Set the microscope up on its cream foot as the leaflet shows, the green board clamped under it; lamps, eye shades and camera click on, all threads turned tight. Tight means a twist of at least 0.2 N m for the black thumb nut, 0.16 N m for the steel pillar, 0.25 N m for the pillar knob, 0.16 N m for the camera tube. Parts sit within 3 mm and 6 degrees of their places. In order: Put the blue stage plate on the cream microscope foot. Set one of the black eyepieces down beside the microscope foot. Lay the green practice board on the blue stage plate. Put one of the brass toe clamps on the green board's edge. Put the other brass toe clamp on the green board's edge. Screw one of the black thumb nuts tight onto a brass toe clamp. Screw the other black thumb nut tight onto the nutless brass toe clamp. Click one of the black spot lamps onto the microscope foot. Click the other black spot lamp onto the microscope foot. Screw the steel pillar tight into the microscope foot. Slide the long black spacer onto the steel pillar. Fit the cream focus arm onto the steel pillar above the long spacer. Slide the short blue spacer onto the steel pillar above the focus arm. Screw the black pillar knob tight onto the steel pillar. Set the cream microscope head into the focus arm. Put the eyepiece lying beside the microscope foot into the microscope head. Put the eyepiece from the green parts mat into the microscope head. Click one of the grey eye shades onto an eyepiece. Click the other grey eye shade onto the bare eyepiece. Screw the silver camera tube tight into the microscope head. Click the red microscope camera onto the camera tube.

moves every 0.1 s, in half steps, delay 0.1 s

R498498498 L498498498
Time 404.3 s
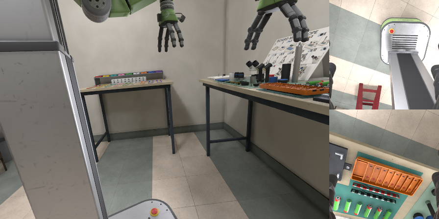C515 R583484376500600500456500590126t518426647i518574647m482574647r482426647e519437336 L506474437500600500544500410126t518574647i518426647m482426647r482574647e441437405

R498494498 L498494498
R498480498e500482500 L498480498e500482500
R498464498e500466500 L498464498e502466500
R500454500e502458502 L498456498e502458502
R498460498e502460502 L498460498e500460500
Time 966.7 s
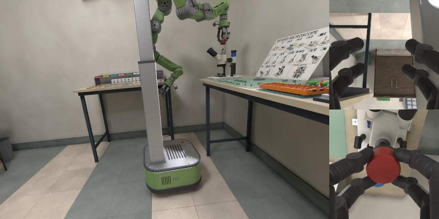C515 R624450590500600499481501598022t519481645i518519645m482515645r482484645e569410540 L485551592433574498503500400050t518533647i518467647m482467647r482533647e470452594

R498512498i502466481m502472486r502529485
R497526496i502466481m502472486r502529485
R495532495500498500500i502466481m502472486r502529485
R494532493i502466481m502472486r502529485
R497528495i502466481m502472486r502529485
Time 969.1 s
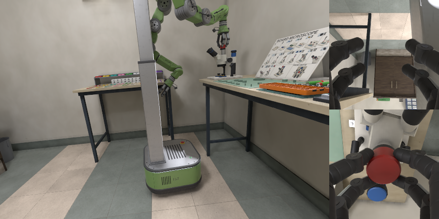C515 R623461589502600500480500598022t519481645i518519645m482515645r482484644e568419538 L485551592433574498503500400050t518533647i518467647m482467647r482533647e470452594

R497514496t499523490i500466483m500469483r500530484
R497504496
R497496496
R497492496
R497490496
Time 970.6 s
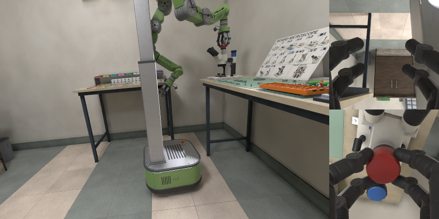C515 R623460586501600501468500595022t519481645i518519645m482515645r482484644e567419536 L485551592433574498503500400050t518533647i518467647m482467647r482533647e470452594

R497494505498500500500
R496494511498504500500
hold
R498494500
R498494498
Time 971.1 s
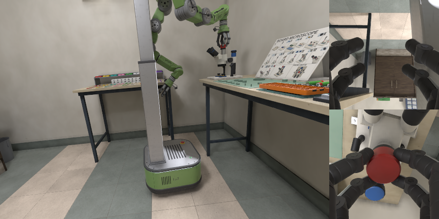C515 R623460588501600500469501595022t519481645i518519645m482515645r482484644e567418537 L485551592433574498503500400050t518533647i518467647m482467647r482533647e470452594

hold
R497498496
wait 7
Rt499523489i500467483m500471484r500529485
R498498498t499511496i500483494m500485494r500515494
Rt500499500i500499500m500500501r500500501
Ri500501500m500501500r500499500
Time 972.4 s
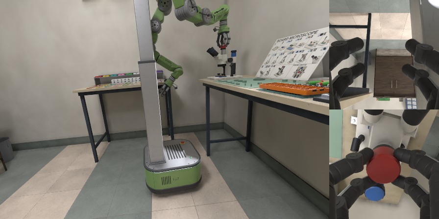C515 R623461588501600500469500595025t520479646i518520646m482516646r482482645e567418538 L485551592433574498503500400050t518533647i518467647m482467647r482533647e470452594

Rt500499500i500502500m500502500r500499500
Rt500499499m500502499r500499499
Rt500497500i500502500m500503500r500497500
R497498496t499490500i500510500m500514500r500488500
Rt499483501i500516501m500522501r500480501
Rt499484501i500517501m500522501r500475501
Rm500513501r500486501
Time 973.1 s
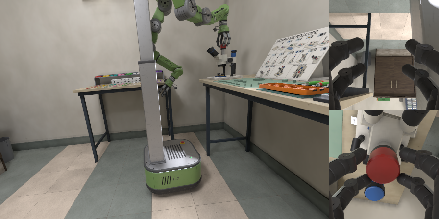C515 R623460588501600500469500595051t519465646i518532647m482533646r482468646e568418537 L485551592433574498503500400050t518533647i518467647m482467647r482533647e470452594

Rt500497500m500505500r500495500
hold
R498496498
R498494498r500501500
R497476495
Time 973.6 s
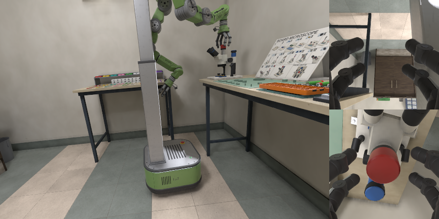C515 R623460588501600500469500595065t519460647i518541647m482541647r482458646e568418538 L485551592433574498503500400050t518533647i518467647m482467647r482533647e470452594

R497450486
R500450457e493464475 Le500500498
R502476418e481476449 Le499500496
R495500393e470494431 Le500500498
R483512385e459508427
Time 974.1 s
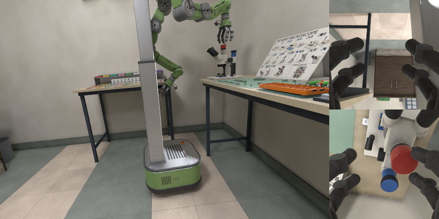C515 R623452576501600500469500595065t519460646i518541647m482541647r482459646e566413532 L485551592433574498503500400050t518533647i518467647m482467647r482533647e470452594

R471522387e449518431 Le504498501
R462528393e446530433
R461528406
R466524421
R477516447e472518473
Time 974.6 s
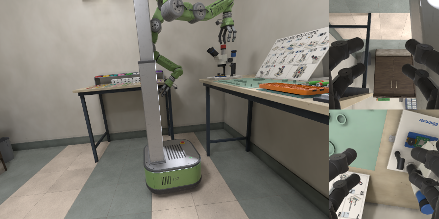C515 R615458549502600501469500595065t519460646i518541647m482541647r482459646e552419513 L485551592433574498503500400050t518533647i518467647m482467647r482533647e470452594

R489508478e490510490
Re500500500
hold
hold
hold
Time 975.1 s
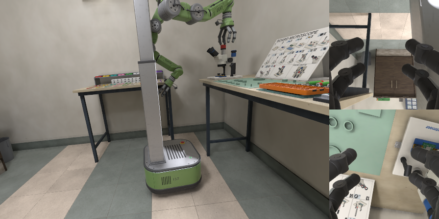C515 R613460545501600500469500595065t519460646i518541647m482541647r482459646e548421510 L485551592433574498503500400050t518533647i518467647m482467647r482533647e470453594

hold
R500502498
R500502498
hold
hold
hold
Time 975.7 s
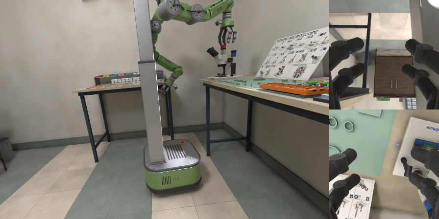C515 R613460544501600500469500595065t519460646i518541647m482541647r482459646e548421510 L485551592433574498503500400050t518533647i518467647m482467647r482533647e470453594

hold
hold
hold
hold
hold
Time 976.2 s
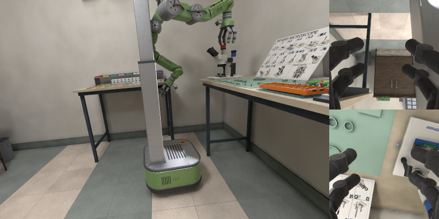C515 R613460544501600500469500595065t519460646i518541647m482541647r482459646e548421510 L485551592433574498503500400050t518533647i518467647m482467647r482533647e470453594

done
